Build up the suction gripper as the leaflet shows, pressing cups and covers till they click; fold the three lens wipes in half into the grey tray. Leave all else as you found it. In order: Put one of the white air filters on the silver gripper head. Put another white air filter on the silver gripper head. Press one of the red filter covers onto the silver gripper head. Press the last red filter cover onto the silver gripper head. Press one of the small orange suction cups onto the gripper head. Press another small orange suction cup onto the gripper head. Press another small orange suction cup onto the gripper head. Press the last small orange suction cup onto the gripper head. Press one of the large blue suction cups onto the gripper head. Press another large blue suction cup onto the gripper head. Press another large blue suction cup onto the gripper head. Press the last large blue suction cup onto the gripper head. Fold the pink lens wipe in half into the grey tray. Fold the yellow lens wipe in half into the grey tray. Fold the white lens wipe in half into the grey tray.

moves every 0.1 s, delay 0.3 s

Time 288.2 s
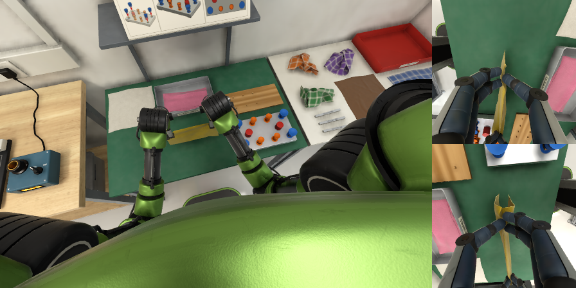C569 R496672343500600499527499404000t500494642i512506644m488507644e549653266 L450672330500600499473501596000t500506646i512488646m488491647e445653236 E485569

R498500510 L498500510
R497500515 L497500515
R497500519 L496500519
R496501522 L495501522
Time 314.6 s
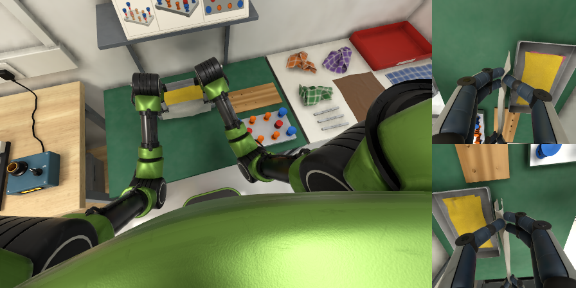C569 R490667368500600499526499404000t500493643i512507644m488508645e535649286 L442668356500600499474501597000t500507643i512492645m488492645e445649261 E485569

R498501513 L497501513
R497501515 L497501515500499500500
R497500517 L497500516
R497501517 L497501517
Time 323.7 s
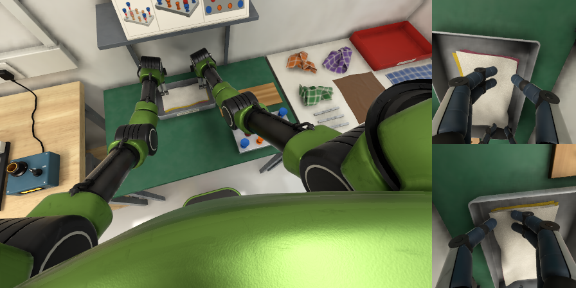C569 R479699415500600499526499404023t500479646i512520647m488520646e520623322 L431693400500600499473501596024t500521646i512480647m488480647e441626297 E485569

R498486493
R498488492
R499491493
hold
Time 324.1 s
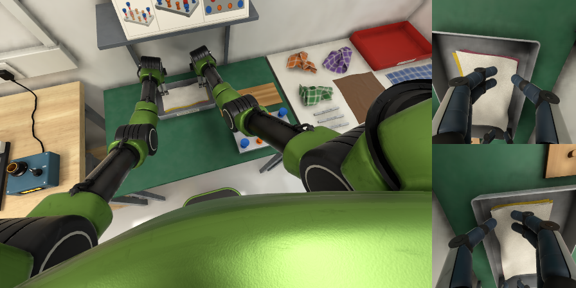C569 R479696415500600499526499404023t500479646i512520647m488520646e521624321 L431693400500600499473501596024t500521646i512480647m488480647e441626297 E485569

hold
hold
hold
R500499497t500497499i500503500m500504500 L500498497t500503500i500497500m500496500
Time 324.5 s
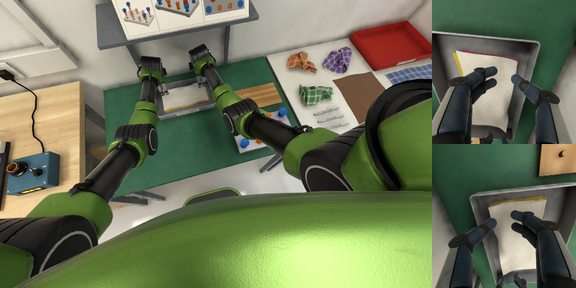C569 R479692413500600499526499404023t500479646i512520647m488520646e521627319 L431693400500600499473501596024t500521646i512480647m488480647e441626298 E485569

R500498495i500504500 L501497495i500496500
R500496492t500494500i500506500m500507500 L501496492t500506500i500494500m500493500
R501494488t500496500i500504500m500504500 L502494489t500503500i500497500m500497500
R501492484t500493500i500507500m500507500 L504492485t500507500i500493500m500493500
R502492480t500496500i500504500m500503500 L505490481t500503500i500497500m500497500
R503491478t500492500i500508500m500507500 L506490477t500508500i500492500m500492500
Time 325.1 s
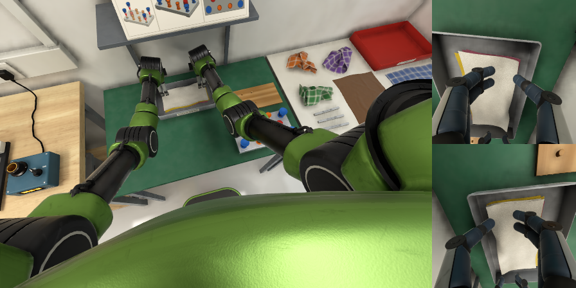C569 R479692411500600499526499404033t500475645i512524647m488525646e522628318 L431693399500600499473501596033t500525646i512476647m488475647e441627296 E485569

R505491476t500496500i500504500m500504500 L506490475t500503500i500497500m500497500
R506490475t500492500i500508500m500508500 L506490475t500508500i500491500m500492500
R507490475t500497500i500504500m500504500 L507490475t500503500i500497500m500497500
R507490475t500492500i500508500m500508500 L507490475t500509500i500491500m500491500
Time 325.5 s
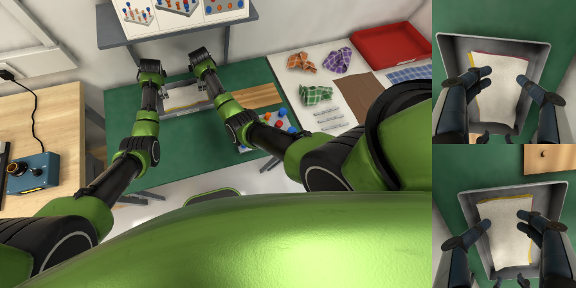C569 R479689405500600499526499404046t500468645i512531647m488531646e523633312 L432690393500600499473501596045t500532646i512470647m488469647e441632290 E485569

R507490475t500496500i500504500m500504500 L507490475t500503500i500497500m500497500
R506489475t500491500i500509500m500509500 L506489475t500509500i500491500m500491500
R506488476t500497500i500504500m500504500 L506488475t500503500i500496500m500497500
R506487476t500492500i500509500m500509500 L506486476t500509500i500490500m500490500
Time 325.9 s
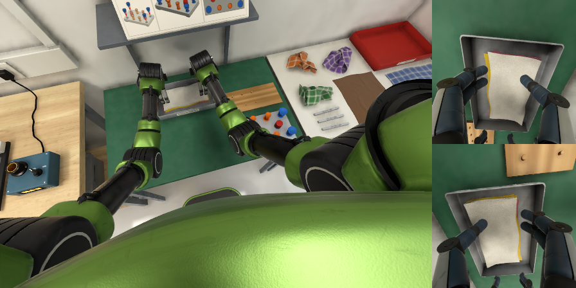C569 R482686397500600499526499404059t500461645i512538647m488538647e526638305 L435687385500600499473501596059t500539646i512463647m488463647e442638283 E485569

R507487476t500496500i500504500m500504500 L507486476t500504500i500496500m500496500
R507486476t500491500i500509500m500509500 L507486476t500509500i500491500m500490500
R507486477t500496500i500503500m500504500 L507487476t500505500i500495500m500495500
R506487476t500492500i500508500m500509500 L506487476t500509499i500491499m500491499
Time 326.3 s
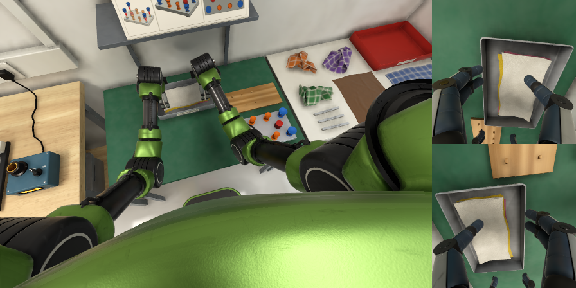C569 R484682390500600499526499404074t500454645i512545647m488545647e529643299 L437683377500600499473501596073t500546646i512455647m488455647e443643276 E485569

R506487476t500496500i500504500m500504500 L506487477t500505499i500495499m500495499
R506489475t500492500i500509500m500508500 L506488476t500508500i500492500m500492500
R506489476t500496500i500504500m500504500 L507489475t500504500i500496500m500496500
R506491475t500492500i500508500m500508500 L507491474t500508500i500492500m500492500
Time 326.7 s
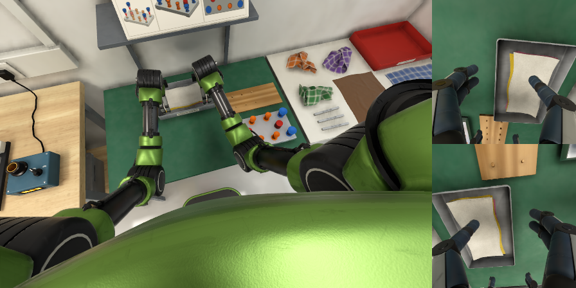C569 R486678382500600499526499404089t500446646i512552647m488553647e531646294 L439678369500600499473501596089t500554646i512447647m488447647e444646270 E485569

R505492474t500495500i500504500m500505500 L507492474t500504500i500496500m500496500
R505493473t500492500i500508500m500508500 L507493474t500508500i500492500m500492500
R505493473t500495500i500505500m500504500 L507493474t500504500i500496500m500496500
R505493474t500492500i500508500m500508500 L507493474t500508500i500492500m500492500
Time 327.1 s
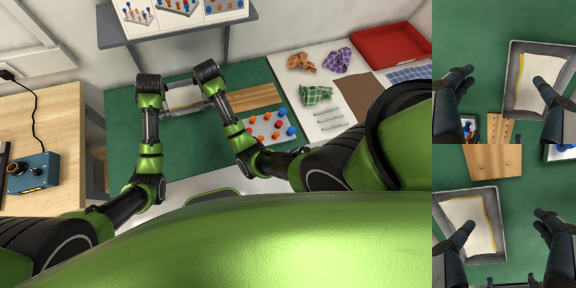C569 R488675374500600499526499404104t500439646i512560647m488560647e534648288 L441675361500600499473501596104t500561646i512440647m488440647e445648264 E485569

R505494474t500496500m500505500 L506493473t500504500i500496500m500496500
R505493474t500493500i500507500m500507500 L506493474t500507500i500492500m500492500
R505494473 L506493474i500495500m500495500
R505493475m500503500 L507494475
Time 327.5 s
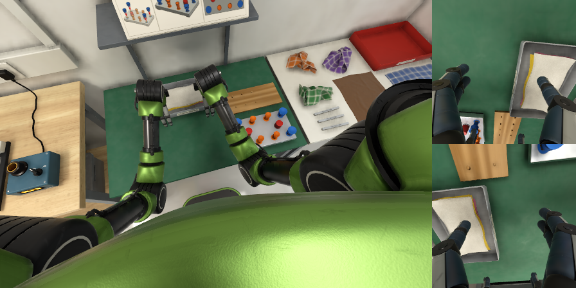C569 R489673366500600499526499404121t500431646i512568647m488568647e536650283 L443673353500600499473501596120t500569646i512432647m488432647e445650258 E485569

R505494476i500501500 L506494476
R505495480 L505495479
R503496483 L504495484
R502497488 L503497488
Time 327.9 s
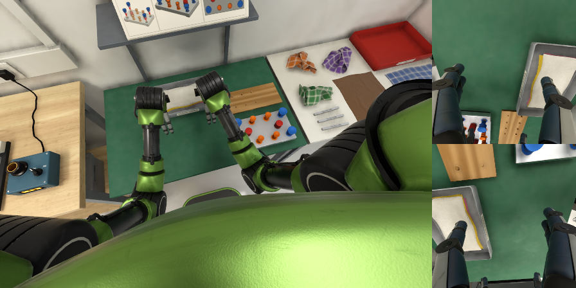C569 R491671357500600499526499404126t500425646i512574647m488574647e539652277 L445671345500600499473501596126t500575646i512426647m488426646e445652251 E485569

R502498491 L503498492
hold
L501499497
R500499499
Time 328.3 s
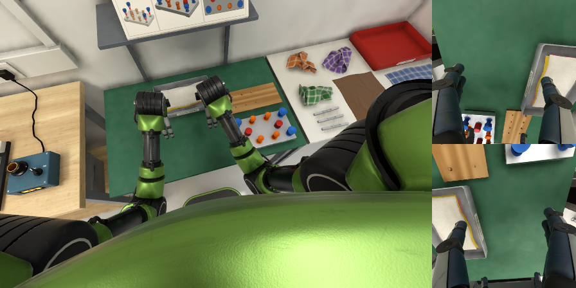C569 R492670352500600499526499404126t500425646i512574647m488574647e541653273 L446669340500600499473501596126t500575646i512426647m488426646e445653247 E485569

hold
hold
hold
hold
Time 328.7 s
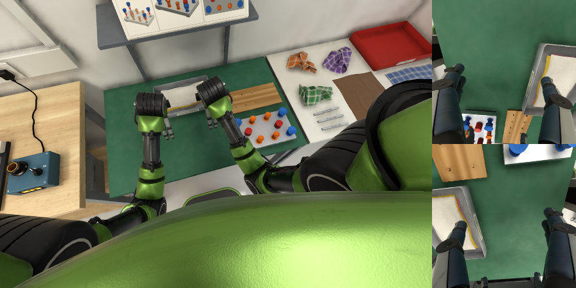C569 R492669352500600499526499404126t500425646i512574647m488574647e541653273 L447669339500600499473501596126t500575646i512426647m488426646e446653246 E485569

hold
hold
hold
hold
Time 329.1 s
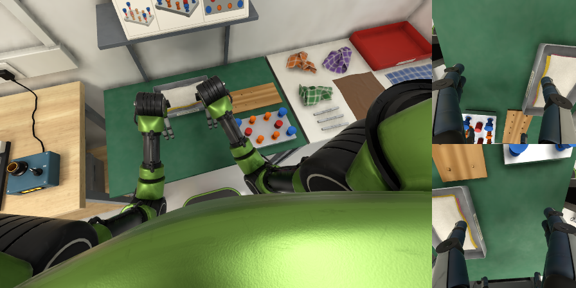C569 R492669352500600499526499404126t500425646i512574647m488574647e541653273 L447669339500600499473501596126t500575646i512426647m488426646e446653246 E485569

hold
hold
hold
hold
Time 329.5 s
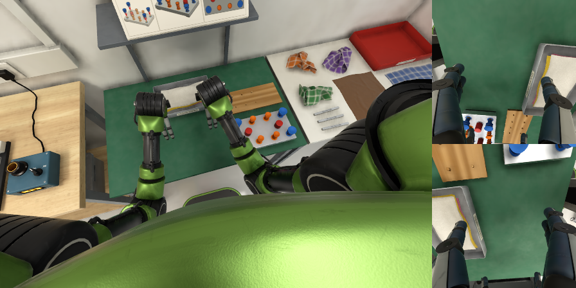C569 R492669352500600499526499404126t500425646i512574647m488574647e541653273 L447669339500600499473501596126t500575646i512426647m488426646e446653246 E485569

done
